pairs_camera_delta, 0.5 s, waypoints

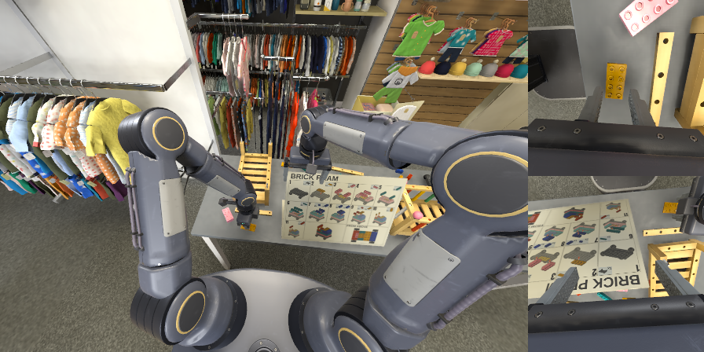R 133 8 612, 0 63 78, -100 -8 6, 110. L -64 193 766, 0 63 78, 23 -76 61, 37. Base. Camera 769, 0 -63 -78

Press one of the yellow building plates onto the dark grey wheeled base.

R: position x=+0 y=+0 z=+0 | L: position x=-4 y=+20 z=+23 rotation rx=-0.2 ry=+0.2 rz=+0.3 grip=-24 | base forward=+0 left=+0 turn_left=+0.0
